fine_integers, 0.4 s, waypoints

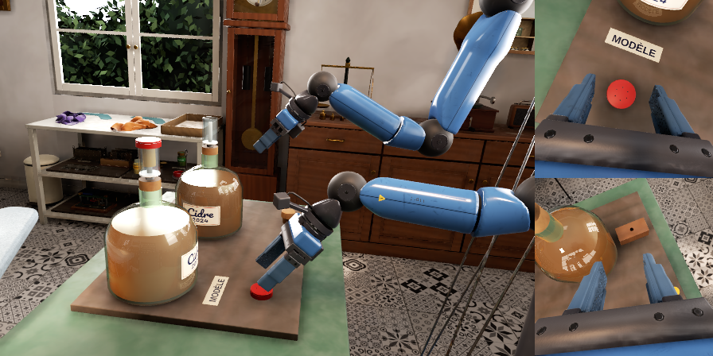R 631 -200 230, 64 -14 -75, -22 -98 0, 49. L 574 174 67, 64 11 -76, 17 -99 0, 71. Base. Camera 517 861 483, 9 -95 -31, -99 -11 5
63099,-19979,23020,28536,-3230,10764,4902,57355,17425,6693,-28854,-2468,-10559,7133,0,0,0

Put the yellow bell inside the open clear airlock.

56830,-28155,10571,28022,-4881,10260,4902,57330,17422,6697,-28848,-2468,-10563,7133,3,-2,-4
